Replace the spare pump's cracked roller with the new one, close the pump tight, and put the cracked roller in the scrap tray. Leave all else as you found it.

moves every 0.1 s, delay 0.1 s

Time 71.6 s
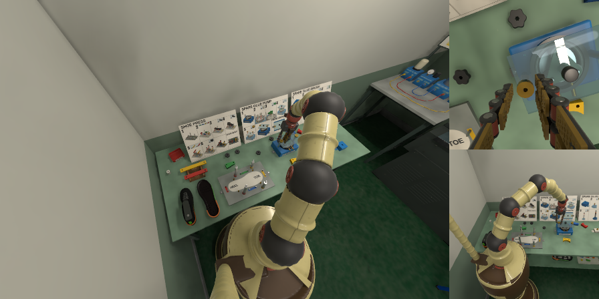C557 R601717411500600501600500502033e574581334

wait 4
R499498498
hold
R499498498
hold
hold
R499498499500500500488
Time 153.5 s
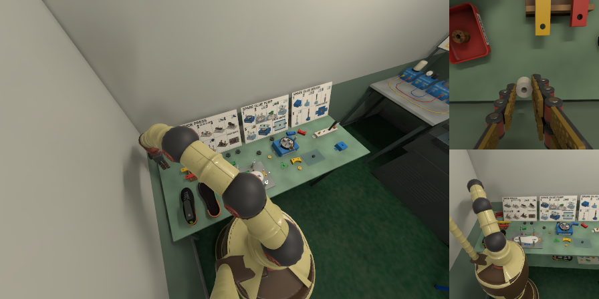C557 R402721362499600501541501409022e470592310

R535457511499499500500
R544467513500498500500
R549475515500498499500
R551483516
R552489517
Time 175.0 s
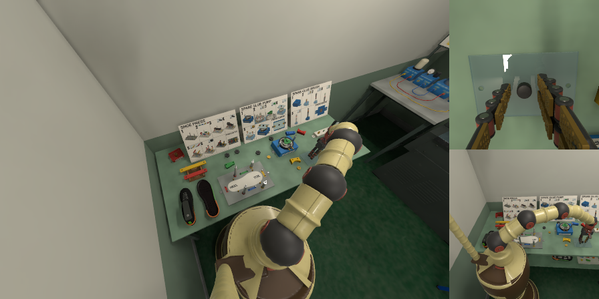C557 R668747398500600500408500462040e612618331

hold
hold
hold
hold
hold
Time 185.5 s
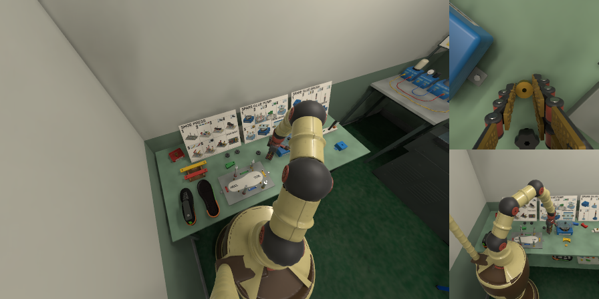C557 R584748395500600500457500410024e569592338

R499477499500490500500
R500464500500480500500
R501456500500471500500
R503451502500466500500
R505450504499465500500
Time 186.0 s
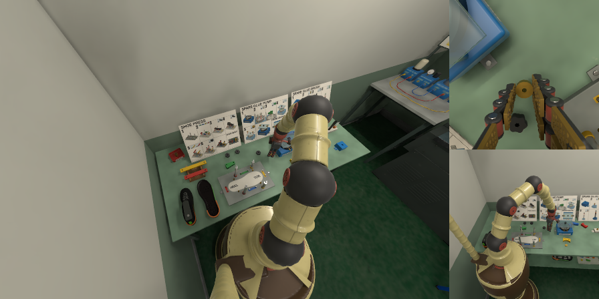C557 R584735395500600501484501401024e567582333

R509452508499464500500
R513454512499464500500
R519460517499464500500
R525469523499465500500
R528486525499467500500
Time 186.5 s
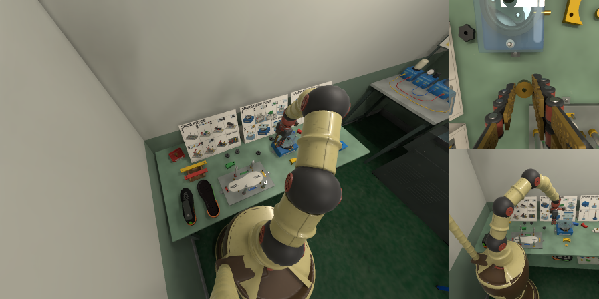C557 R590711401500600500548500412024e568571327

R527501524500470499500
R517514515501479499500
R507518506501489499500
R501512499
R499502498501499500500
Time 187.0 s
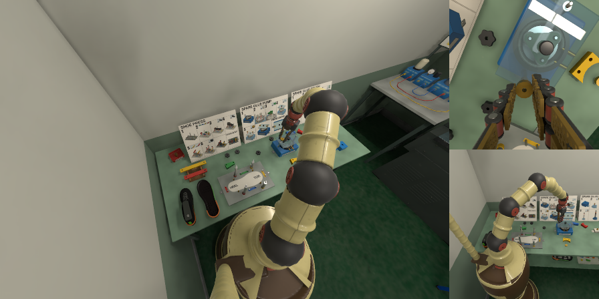C557 R601713411500600499582500442024e573579332

hold
hold
hold
hold
hold
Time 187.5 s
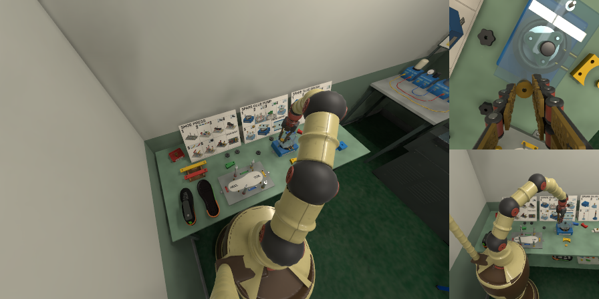C557 R601714411500600500582500443024e574580333

R499498499
R499498499
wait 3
R499499498500500499500
R498500498
R498502498
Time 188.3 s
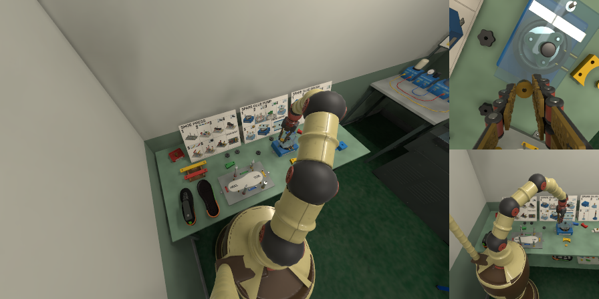C557 R601715411500600500582500443024e573580333

R499502498
R500503498
R500502499
R499503498
R499501498
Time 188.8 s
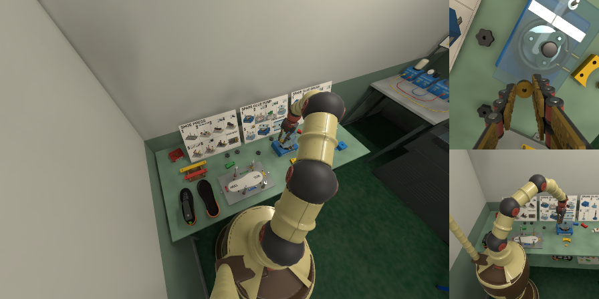C557 R601717411500600500582500443024e574581334

R499500499
hold
hold
R499500499501524500500
R499500499501549500500
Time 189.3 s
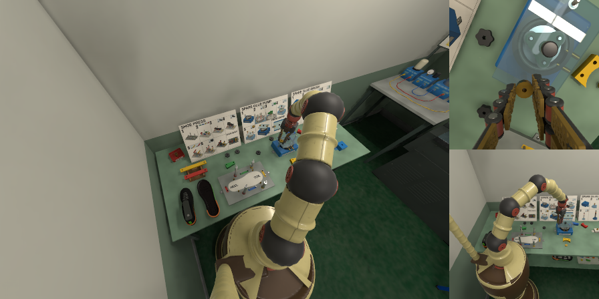C557 R601717412500600500580500440024e574581334

R499500499501559500500
R499500498501560500500
R499500498501561500500
R499500498501561500500
R499500498501560500500
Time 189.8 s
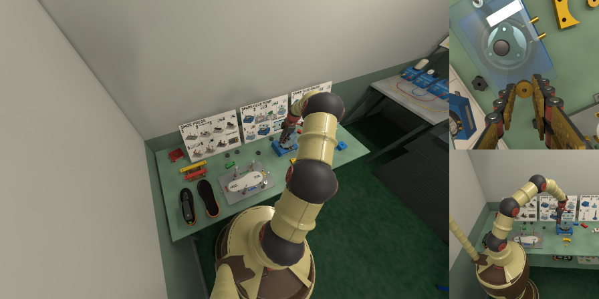C557 R601717411500600500484500401024e574582334

R499500498501560500500
R499500498501560500500
R499500498501560500500
R499500498501561500500
R498500498501561500500
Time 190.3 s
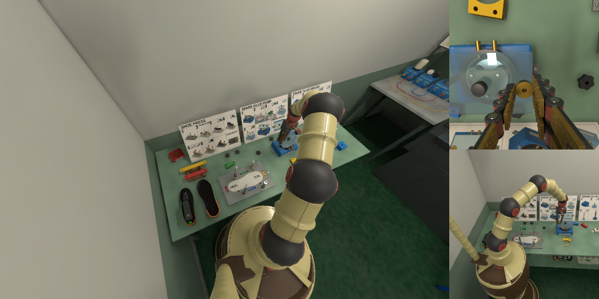C557 R601717411500600499402500480024e574582334

R498500498501560500500
R498500498501560500500
R498500498501560500500
R498500498501561500500
R498500498501561500500
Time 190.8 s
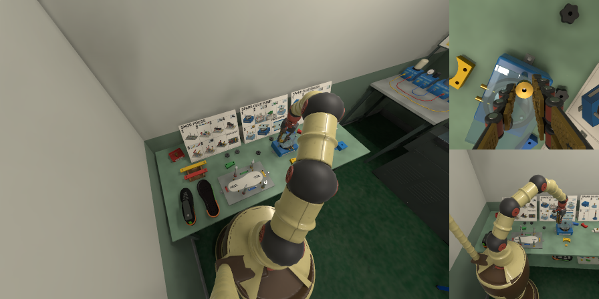C557 R601717411500600500439500579024e574582334

R498500498501560500500
R498500498501560500500
R498500499501560500500
R498500499501560500500
R498500499502561500500
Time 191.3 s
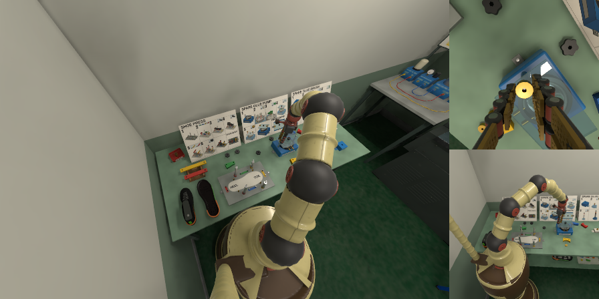C557 R601717411500600499543501590024e574582334

R499500499502561500500
R499500499501560500500
R499499499501560500500
R499499499501556500500
R499499499501536500500
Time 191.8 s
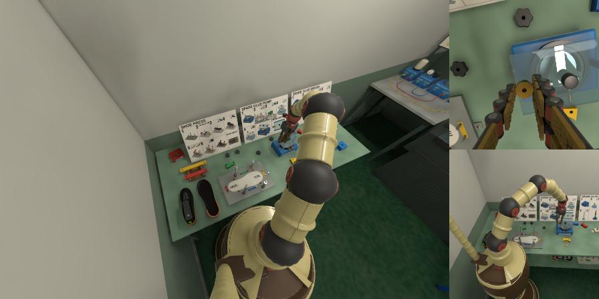C557 R601717411500600500599500514024e574582334

hold
hold
R499499499500501500500
hold
hold
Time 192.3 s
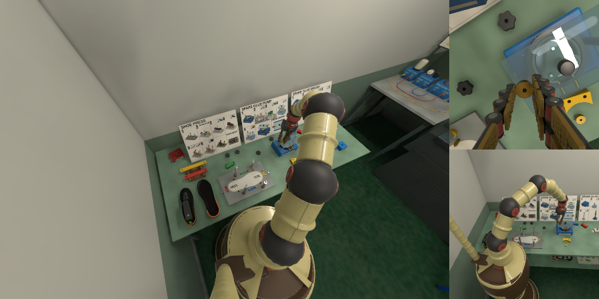C557 R601717411500600500600500492024e574582334

R499498499
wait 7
R499498499500500500515
R499498499500500500509
hold
hold
R499498498
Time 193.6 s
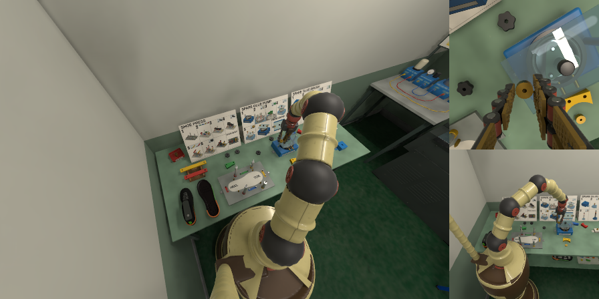C557 R601717411500600500600500492033e574582334

hold
hold
R499499498500484500500
R500500498500461500500
R500500499500445500500
R499498499500441500500
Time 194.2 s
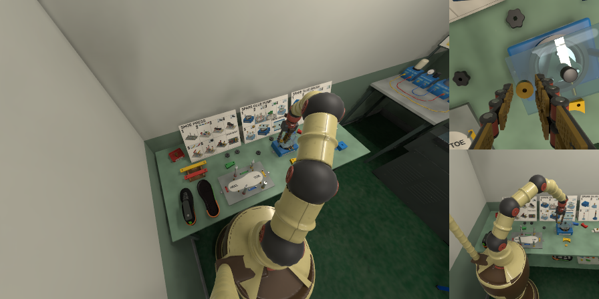C557 R601718411500600500598500519033e574582334

R499498499500440500500
R499498498500440500500
R499498498499441500500
R499498499499441500500
R499498499500440500500
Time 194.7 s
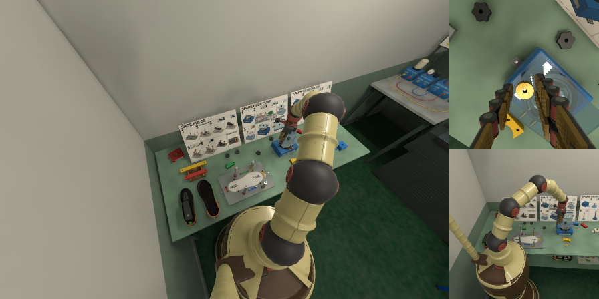C557 R601718411499600500528500596033e574582334

R499498499500440500500
R499497498500440500500
R499498498499441500500
R500498499499441500500
R499498499500440500500
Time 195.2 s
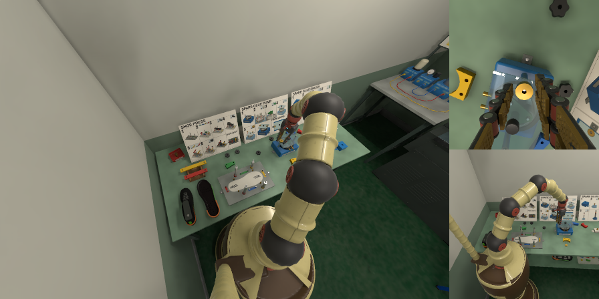C557 R601718411499600500427500568033e574582334

R499498499500440500500
R499498498500441500500
R499498499500441500500
R500498499500440499500
R500498499499440499500
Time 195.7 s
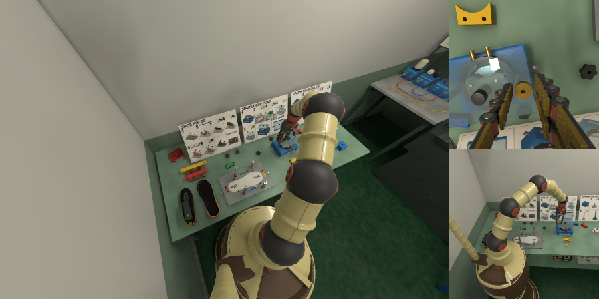C557 R601718411499600500411499455033e574582334

R499498498499440500500
R499498499500440500500
R499498499500441500500
R499498498500441500500
R499498499499440500500
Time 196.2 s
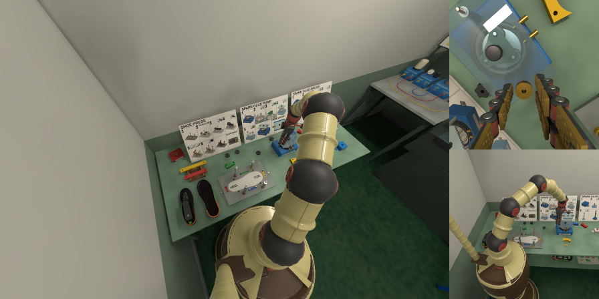C557 R601718411500600500490500401033e574582334

R499498499499440500500
R499498499500441500500
R499498498500456500500
R500497498500479500500
hold
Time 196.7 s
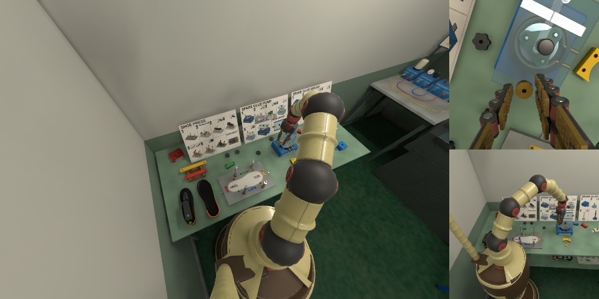C557 R601718411500600500579500439033e574582334

hold
hold
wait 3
R499497498
hold
hold
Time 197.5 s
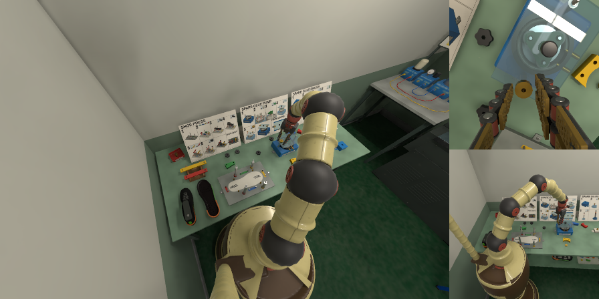C557 R601717411500600500582500443033e574581334

hold
R499499499500500500488
hold
hold
hold
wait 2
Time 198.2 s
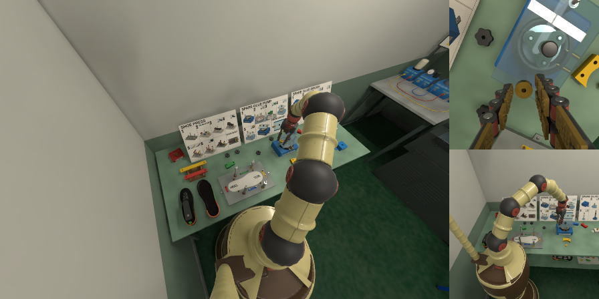C557 R601718411500600500582500443031e574582334

hold
hold
R499497498501506500495
R499498498501527499500
R499498498500548500500
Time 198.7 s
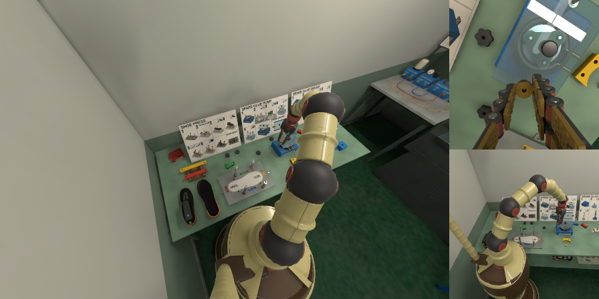C557 R601718411500600500580500440024e574581334

R500497498500558500500
R500497498500560500500
R500497498501560500500
R500498497501559500500
R500497497501559500500
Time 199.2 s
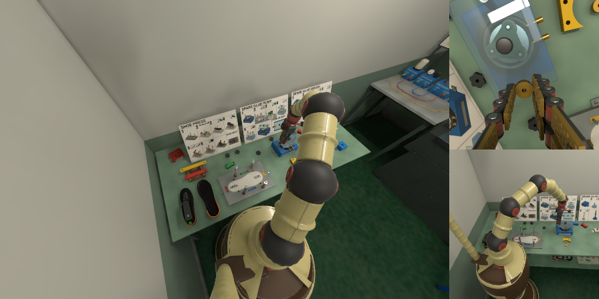C557 R601718411500600500492500400024e574581333

R500497497500560500500
R499498497500560500500
R499498497500560500500
R499498497500560500500
R499497496500560500500
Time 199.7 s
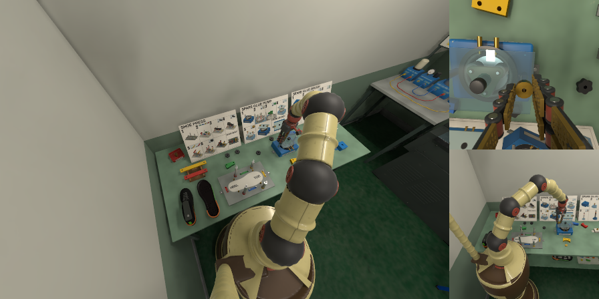C557 R601718411500600500408500462024e574581333

R499498496500560500500
R499498496500560500500
R498498496500560500500
R498498497500560500500
R498498497500559501500
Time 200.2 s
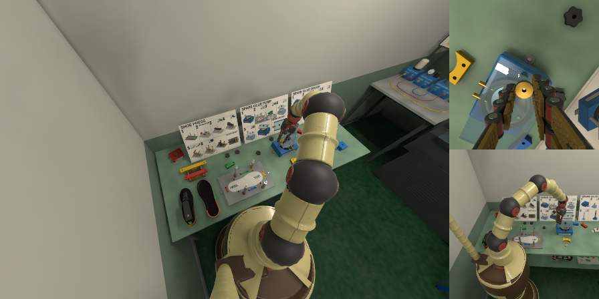C557 R601718411500600500433500574024e574581333

R498498497500559501500
R498498497501560500500
R498498497501560500500
R498498498501560500500
R498498498501560501500
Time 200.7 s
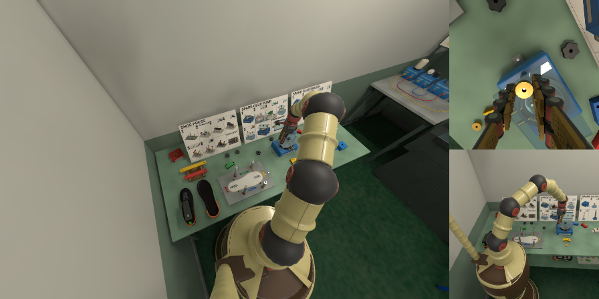C557 R601718411500600500536500593024e574581333

R498498498501560500500
R498498498501560500500
R498498498500559500500
R499498498501554500500
R499498498500533500500
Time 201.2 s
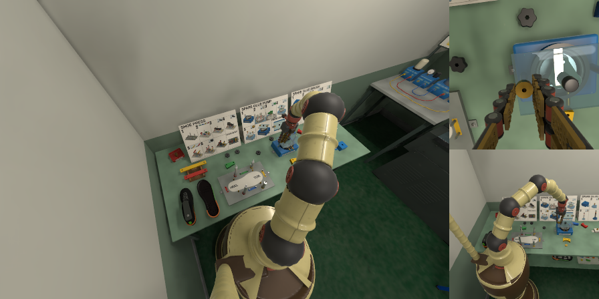C557 R601718411500600500598500521024e574581333

hold
R499498499500501500500
hold
hold
R499498498500500500515
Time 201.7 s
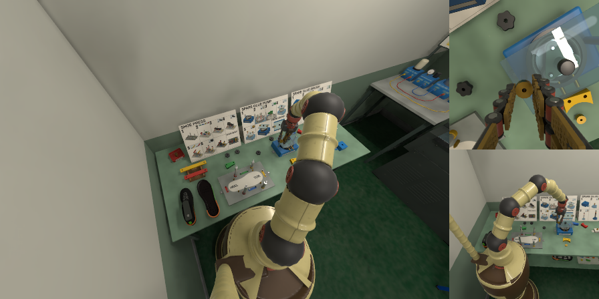C557 R601718411500600500600500492024e574582334

R499498498500500500509
hold
hold
R499497499
hold
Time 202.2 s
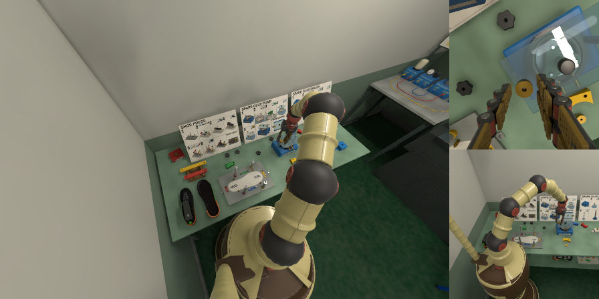C557 R601718411500600500600500492037e574581334

hold
hold
R499498499500494500500
R499498499500473500500
R499498499500452500500
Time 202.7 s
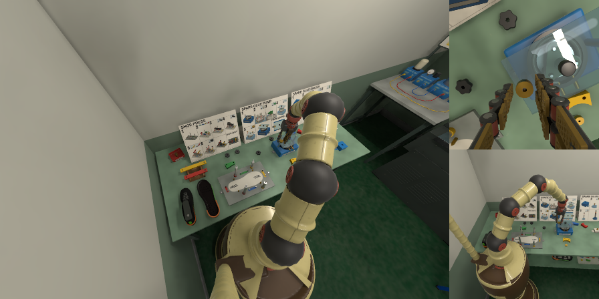C557 R601718411500600500600500500033e574581334

R500498498500442500500
R500498498500441500500
R499498498499440500500
R499498499499440500500
R499498499500440500500
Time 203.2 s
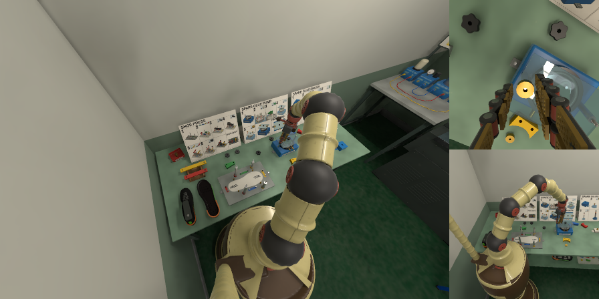C557 R601718411500600500548500588033e574581334

R499498499500441500500
R499498498500441500500
R499498499499440500500
R499498499499440500500
R499498499500440500500
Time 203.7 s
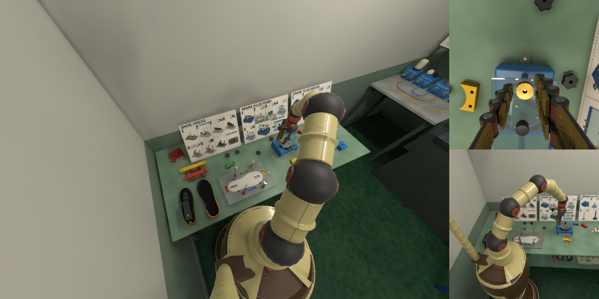C557 R601718411499600500443500582033e574582334

R499498498500440500500
R500498498500441500500
R499498499499441500500
R499498499499440499500
R499498499500440499500
